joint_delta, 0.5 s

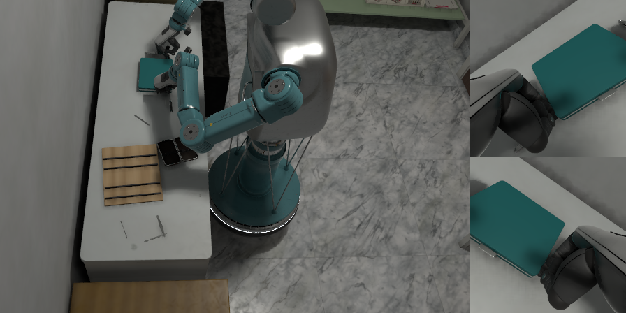R joints 57 69 -69 127 50 -63 67, 414 -240 199, -24 21 -95, 97 0 -24, 0, tips 21 44 80, 17 47 124, 6 43 75. L joints 63 10 -77 106 33 -92 90, 414 -64 200, -24 -21 -95, -97 0 24, 0, tips 21 -44 80, 17 -48 125, 6 -44 74. Torso joints 256. Base. Camera 435 1192 1598, -15 -56 -82, -99 7 13

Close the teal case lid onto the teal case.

R498511502499508510491500t500500499i499502500m500500500 L498511503511502501498500t500499500i500502500m500500501
